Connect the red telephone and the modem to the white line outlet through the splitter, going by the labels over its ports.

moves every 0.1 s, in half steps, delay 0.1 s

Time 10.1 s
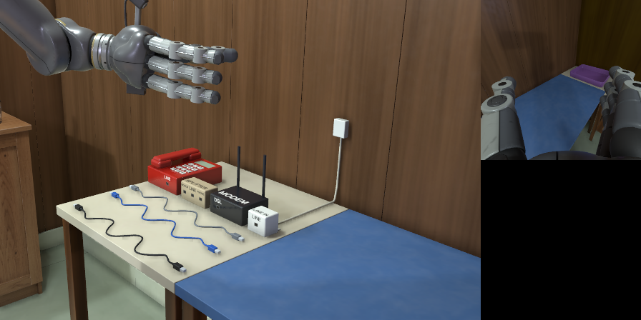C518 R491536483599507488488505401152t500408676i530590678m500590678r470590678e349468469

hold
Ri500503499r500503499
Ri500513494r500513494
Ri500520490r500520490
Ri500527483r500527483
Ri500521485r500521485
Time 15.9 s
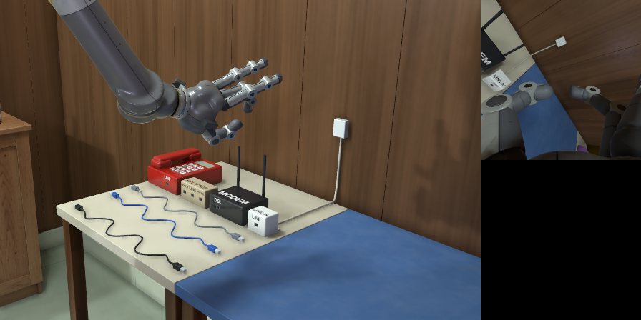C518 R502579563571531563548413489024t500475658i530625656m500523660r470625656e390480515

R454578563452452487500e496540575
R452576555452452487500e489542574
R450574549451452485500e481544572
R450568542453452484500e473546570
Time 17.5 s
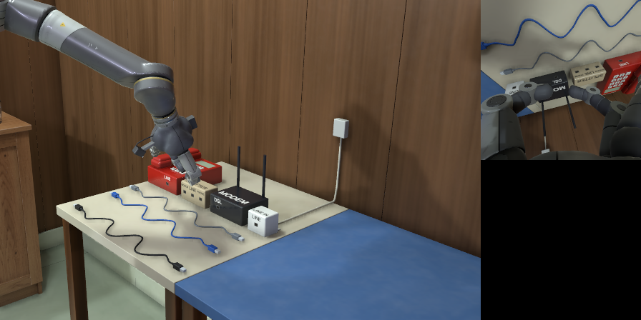C518 R467622587522590536446480582024t500475658i530625656m500523660r470625656e362519564

R488500503480480491500e470526511
R490500503484484493500e476522510
R492498502487488494500
R494498501490490495500
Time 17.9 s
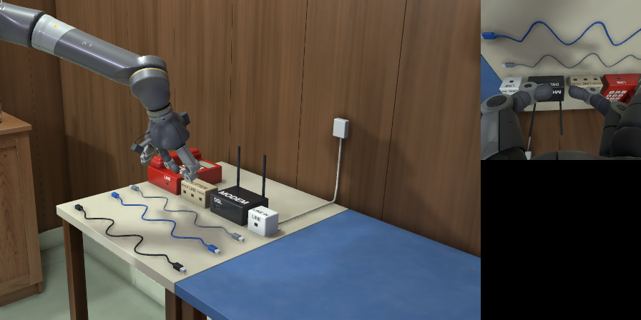C518 R464622588524593527434495575024t500475658i530625656m500523660r470625656e355525567

R497498502493492497500
R498500501
hold
hold
R489502513t500498500m500502500
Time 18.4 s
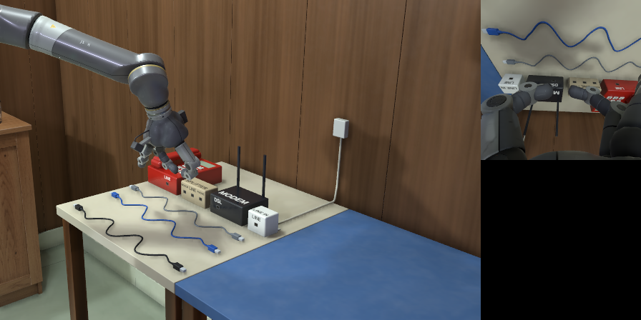C518 R464622588524594524430500572024t500475658i530625656m500523660r470625656e353527568

R479506531t500490501m500510500
R467512550498498501500t500486506m500518510e472516503
R458514563t500483514m500518515e470520504
R452516571499494505500t500486514e476514503
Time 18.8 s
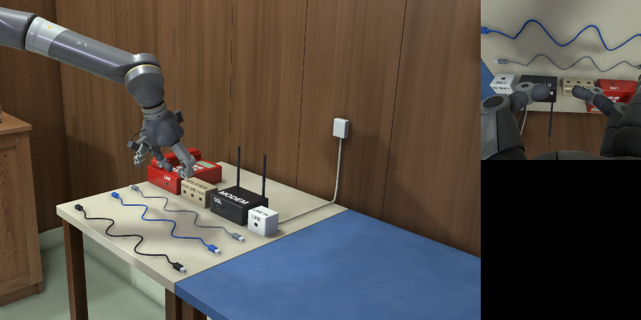C518 R459623594524594524430500571041t500468659i530625656m500532663r470625656e349528568

R449516578500492507500m500506506
R448520580501492509500
R445520580502492508500t500498502m500501501
R445518580503492505500t500501500e486516504
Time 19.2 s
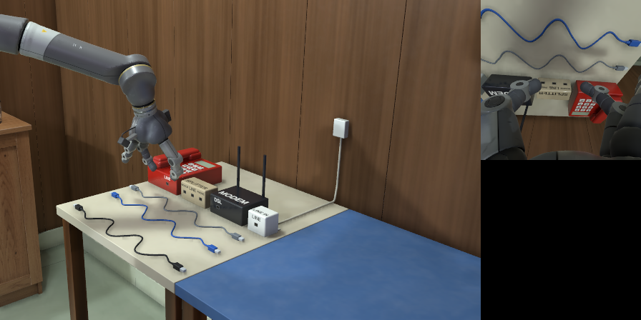C518 R448627611518595524427497568069t500453674i530625656m500545675r470625656e345531569

R445518580504490502500t500501499e483524506
R445520580504490502500t500501499
R448520580505490504500t500500499
R450520579506490506500
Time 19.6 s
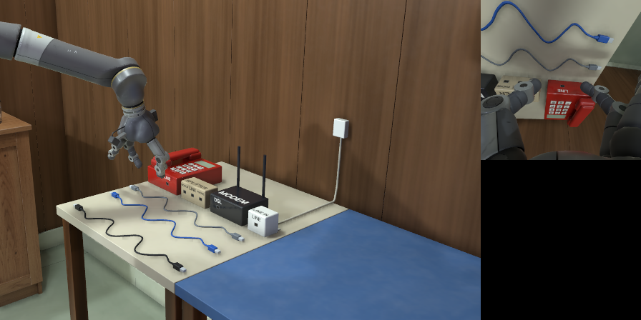C518 R435632629514595527422494563069t500453674i530625656m500545676r470625656e342535570

R450522575507490508500
R454522567508488509500
R463520558508490509500e514520508
R474518542507492508500
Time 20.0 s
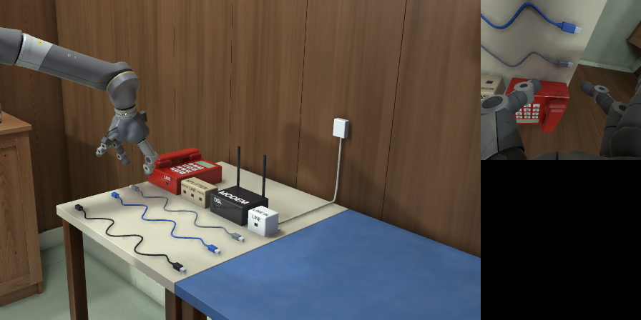C518 R424637646506595531418487556069t500453673i530625656m500545676r470625656e344539571

R483516526505492504500
R493520511
R499528503501498502500
R500532500
